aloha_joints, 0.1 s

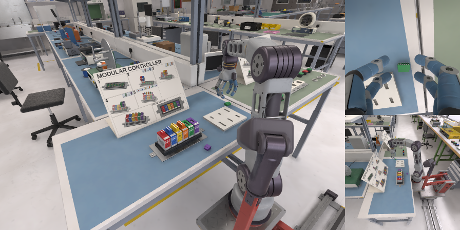R joints 32 8 93 -1 80 68, 707 -255 61, -2 0 -100, -17 -99 0, 45, tips 18 -31 146, 18 30 147, -18 31 146, -18 -30 146. Torso joints 111. Base. Camera 137 493 520, 69 -46 -55, -57 -82 -4
[0.563, 0.145, 1.619, -0.010, 1.395, 1.180, 0.36, 0.018, -0.031, 0.146, 0.018, 0.030, 0.147, -0.018, 0.031, 0.146, -0.018, -0.030, 0.146, 0.111, 0.000, 0.000, 0.000]

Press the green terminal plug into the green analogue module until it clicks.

[0.565, 0.147, 1.634, -0.010, 1.379, 1.177, 0.36, 0.018, -0.031, 0.146, 0.018, 0.031, 0.147, -0.018, 0.031, 0.146, -0.018, -0.030, 0.146, 0.111, 0.000, 0.000, 0.000]
